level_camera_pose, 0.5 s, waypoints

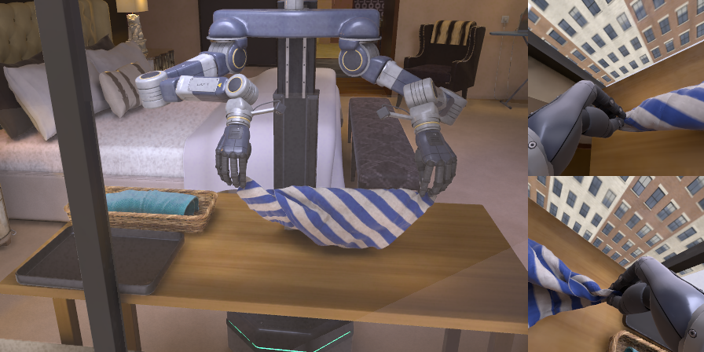R -62 445 1103, -1 100 -5, -14 -5 -99, 0, tips 15 37 125, 22 50 125, 6 47 126, -13 47 122, -28 49 110. L 374 446 1041, -1 100 -4, -12 4 99, 0, tips 14 -40 124, 24 -48 125, 4 -50 126, -13 -47 121, -28 -49 109. Base. Camera 617, 0 36 93, 100 1 0
R484611526499600495486495401000t500500500i500500500m500500500r500500500l500500500 L594612510499600496488504599000t500500500i500500500m500500500r500500500l500500500 B500500500

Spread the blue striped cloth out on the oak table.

R482632505496597474486474404000t503534484i497482492m499491495 L591632489496596474487525596000t504471486i495515492m500509495l501500500
